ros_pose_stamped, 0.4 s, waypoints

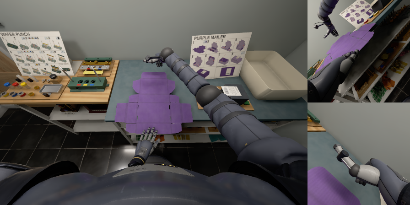R 772 -34 979, 17 3 -98, 97 17 18, 0, tips 115 43 48, 20 36 108, 5 39 110, -10 42 115, -33 99 105. L 235 23 830, 26 -9 -96, -91 32 -27, 30, tips 56 -104 74, 27 -144 97, 4 -155 100, -18 -145 97, -40 -122 85. Base. Head 0 57. Camera 120 -1 1486, 54 0 -84, 0 -100 0
right_pose: {position: {x: 0.7722, y: -0.0335, z: 0.9791}, orientation: {x: 0.639, y: 0.764, z: 0.068, w: 0.058}}
right_gripper: {position: 0.0000}
right_thumb: {thumb_x: 0.1154, thumb_y: 0.0428, thumb_z: 0.0475}
right_index: {index_x: 0.0196, index_y: 0.0359, index_z: 0.1075}
right_middle: {middle_x: 0.0050, middle_y: 0.0390, middle_z: 0.1101}
right_ring: {ring_x: -0.0104, ring_y: 0.0420, ring_z: 0.1150}
right_little: {little_x: -0.0327, little_y: 0.0988, little_z: 0.1052}
left_pose: {position: {x: 0.2352, y: 0.0233, z: 0.8304}, orientation: {x: -0.572, y: 0.809, z: -0.110, w: 0.080}}
left_gripper: {position: 0.0302}
left_thumb: {thumb_x: 0.0556, thumb_y: -0.1039, thumb_z: 0.0745}
left_index: {index_x: 0.0271, index_y: -0.1436, index_z: 0.0971}
left_middle: {middle_x: 0.0041, middle_y: -0.1547, middle_z: 0.1005}
left_ring: {ring_x: -0.0177, ring_y: -0.1448, ring_z: 0.0973}
left_little: {little_x: -0.0397, little_y: -0.1224, little_z: 0.0852}
base: {forward: 0.0000, left: 0.0000, turn_left: 0.000}
head: {pan: -0.001, tilt: 0.996}

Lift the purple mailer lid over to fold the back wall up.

right_pose: {position: {x: 0.7720, y: -0.0327, z: 0.9754}, orientation: {x: 0.639, y: 0.764, z: 0.068, w: 0.058}}
right_thumb: {thumb_x: 0.1154, thumb_y: 0.0443, thumb_z: 0.0446}
right_index: {index_x: 0.0196, index_y: 0.0357, index_z: 0.1074}
right_middle: {middle_x: 0.0050, middle_y: 0.0380, middle_z: 0.1061}
right_ring: {ring_x: -0.0106, ring_y: 0.0388, ring_z: 0.1090}
right_little: {little_x: -0.0328, little_y: 0.0990, little_z: 0.1054}
left_pose: {position: {x: 0.2353, y: 0.0236, z: 0.8298}, orientation: {x: -0.572, y: 0.809, z: -0.109, w: 0.078}}
left_gripper: {position: 0.0293}
left_thumb: {thumb_x: 0.0557, thumb_y: -0.1042, thumb_z: 0.0746}
left_middle: {middle_x: 0.0046, middle_y: -0.1527, middle_z: 0.1030}
left_ring: {ring_x: -0.0176, ring_y: -0.1439, ring_z: 0.0982}
left_little: {little_x: -0.0397, little_y: -0.1224, little_z: 0.0858}
base: {forward: -0.0002, left: 0.0000, turn_left: 0.000}
